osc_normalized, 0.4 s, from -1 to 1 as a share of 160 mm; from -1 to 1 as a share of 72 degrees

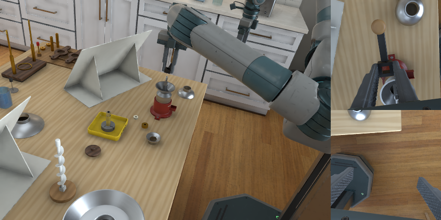R 419 -369 258, 0 0 -100, 0 -100 0, 128. L 656 -105 178, 1 0 -100, -98 -21 -1, 28. Base. Camera 218 970 791, 29 -76 -59, -88 -45 14

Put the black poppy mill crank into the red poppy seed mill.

[-0.001, 0.002, 0.001, 0.000, 0.000, 0.000, -1.00, -0.136, 0.350, 0.227, 0.000, 0.000, 0.000, 0.73, 0.000, 0.000, 0.000]
